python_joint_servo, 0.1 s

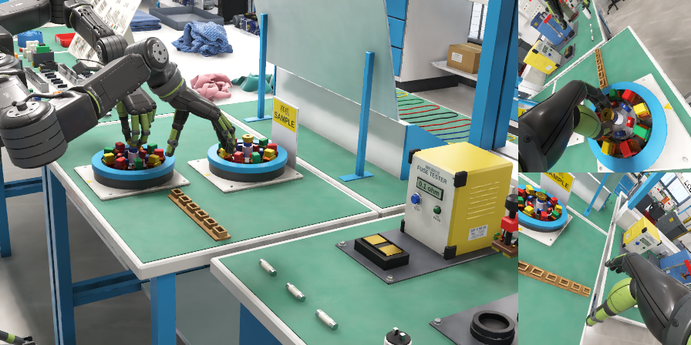R joints 96 97 -81 128 -105 74 -138, 382 -402 192, 0 1 -100, 99 -16 0, 96, tips 15 -12 123, 21 106 124, 4 106 125, -13 107 122, -28 104 102. L joints 99 24 -104 112 87 -41 10, 375 -62 99, 0 0 -100, -17 99 0, 20, tips 15 -28 124, 24 -64 125, 6 -63 125, -10 -41 57, -22 -42 51. Torso joints 380. Base. Camera -258 -1698 733, 48 79 -38, 86 -51 3
right.servo_j([1.684, 1.685, -1.407, 2.238, -1.836, 1.300, -2.402])
right.gripper.move(0.096)
right.move_thumb(0.015, -0.012, 0.123)
right.move_index(0.021, 0.106, 0.124)
right.move_middle(0.004, 0.106, 0.125)
right.move_ring(-0.013, 0.107, 0.122)
right.move_little(-0.028, 0.104, 0.102)
left.servo_j([1.721, 0.418, -1.815, 1.960, 1.517, -0.707, 0.180])
left.gripper.move(0.020)
left.move_thumb(0.015, -0.028, 0.124)
left.move_index(0.024, -0.064, 0.125)
left.move_middle(0.006, -0.063, 0.125)
left.move_ring(-0.010, -0.041, 0.057)
left.move_little(-0.022, -0.042, 0.051)
torso.move(0.380)
base.move(0.000, 0.000, 0.000)

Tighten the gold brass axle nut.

right.servo_j([1.685, 1.685, -1.406, 2.238, -1.835, 1.301, -2.402])
left.servo_j([1.662, 0.401, -1.751, 1.837, 1.842, -0.792, -0.380])
left.gripper.move(0.005)
left.move_thumb(0.016, -0.043, 0.120)
left.move_index(0.022, -0.056, 0.123)
left.move_middle(0.006, -0.056, 0.122)
left.move_ring(-0.010, -0.042, 0.056)
left.move_little(-0.022, -0.042, 0.052)
